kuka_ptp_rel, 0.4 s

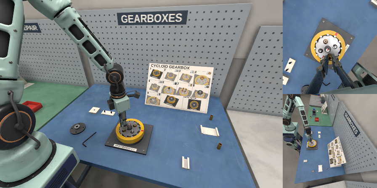R joints -9 29 -42 134 40 30 -22, 333 -165 102, 1 0 -100, -69 -72 0, 14. Torso joints 441. Base. Camera -81 -398 584, 80 25 -54, 28 -96 -3

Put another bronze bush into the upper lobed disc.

PTP_REL {A1 1.62, A2 1.23, A3 1.85, A4 0.05, A5 1.99, A6 -1.23, A7 -1.76}
GRIP(6.9)
